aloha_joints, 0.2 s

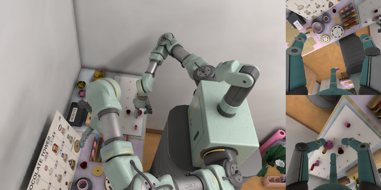R joints 60 67 -98 131 81 -86 93, 301 -304 97, 0 0 -100, 100 4 0, 49, tips 0 -32 147, 29 16 147, -28 16 146. L joints 123 26 -94 96 -100 120 -60, 446 99 519, 0 0 -100, 0 -100 0, 142, tips 0 82 147, 71 -41 147, -71 -41 147. Torso joints 498. Base. Camera 381 515 1291, -6 -62 -78, -99 -4 11
[2.148, 0.456, -1.643, 1.679, -1.750, 2.094, -1.044, 1.00, 0.000, 0.082, 0.147, 0.071, -0.041, 0.147, -0.071, -0.041, 0.147, 1.045, 1.167, -1.702, 2.291, 1.421, -1.500, 1.623, 0.35, 0.000, -0.032, 0.147, 0.029, 0.016, 0.147, -0.028, 0.016, 0.146, 0.498, 0.000, 0.000, 0.000]

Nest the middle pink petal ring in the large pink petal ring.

[2.148, 0.456, -1.643, 1.678, -1.750, 2.094, -1.045, 1.00, 0.000, 0.082, 0.147, 0.071, -0.041, 0.147, -0.071, -0.041, 0.147, 1.043, 1.198, -1.703, 2.275, 1.419, -1.468, 1.377, 0.35, 0.000, -0.033, 0.147, 0.029, 0.016, 0.147, -0.028, 0.017, 0.146, 0.498, 0.000, 0.000, 0.000]
